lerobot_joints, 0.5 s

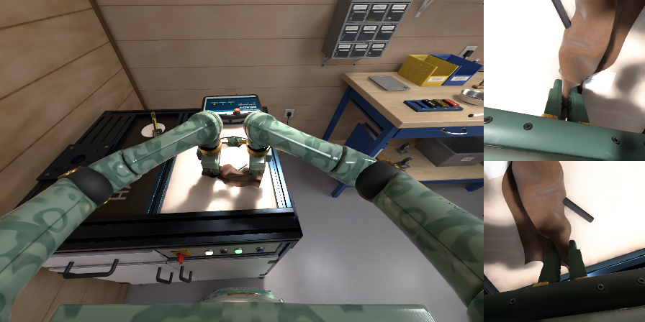R joints 68 15 -70 89 97 -120 18, 498 -46 926, 11 0 -99, 99 -3 11, 12. L joints 65 22 -66 92 98 -122 11, 503 94 925, 11 0 -99, -99 3 -11, 9. Torso joints 355. Base. Head 0 49. Camera 139 0 1388, 66 0 -75, 0 -100 0
{"right_j1.pos": 67.8, "right_j2.pos": 15.3, "right_j3.pos": -70.0, "right_j4.pos": 88.7, "right_j5.pos": 97.3, "right_j6.pos": -120.0, "right_j7.pos": 17.7, "right_grip.pos": 11, "left_j1.pos": 65.3, "left_j2.pos": 21.7, "left_j3.pos": -66.1, "left_j4.pos": 92.1, "left_j5.pos": 97.6, "left_j6.pos": -121.6, "left_j7.pos": 10.8, "left_grip.pos": 8, "t1.pos": 354.5, "forward.pos": 0.0, "left.pos": 0.0, "turn_left.pos": 0.0, "pan.pos": 0.0, "tilt.pos": 48.7}

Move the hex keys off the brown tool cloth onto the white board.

{"right_j1.pos": 67.9, "right_j2.pos": 15.1, "right_j3.pos": -69.8, "right_j4.pos": 88.0, "right_j5.pos": 97.2, "right_j6.pos": -119.9, "right_j7.pos": 17.2, "right_grip.pos": 25, "left_j1.pos": 65.4, "left_j2.pos": 21.2, "left_j3.pos": -65.9, "left_j4.pos": 91.0, "left_j5.pos": 97.4, "left_j6.pos": -121.4, "left_j7.pos": 9.9, "left_grip.pos": 44, "t1.pos": 354.5, "forward.pos": 0.2, "left.pos": -0.1, "turn_left.pos": 0.0, "pan.pos": 0.1, "tilt.pos": 48.7}
